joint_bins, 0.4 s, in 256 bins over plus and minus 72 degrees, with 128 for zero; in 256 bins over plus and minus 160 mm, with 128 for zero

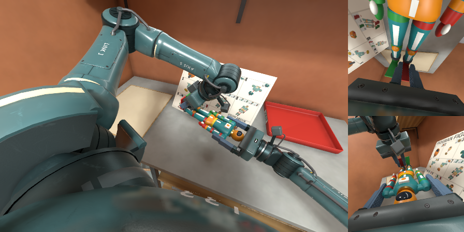R joints 62 14 -91 76 2 36 -120, 437 174 156, -10 99 6, 99 10 1, 102. L joints 112 47 -120 115 -99 108 -20, 403 335 190, -3 64 -77, -99 -11 -5, 18. Torso joints 394. Base. Head 47 44. Camera 86 60 526, 49 53 -69, 73 -68 0

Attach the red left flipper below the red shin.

128 128 128 128 128 128 128 212 129 128 127 128 129 128 128 0 127 128 128 128 128 128
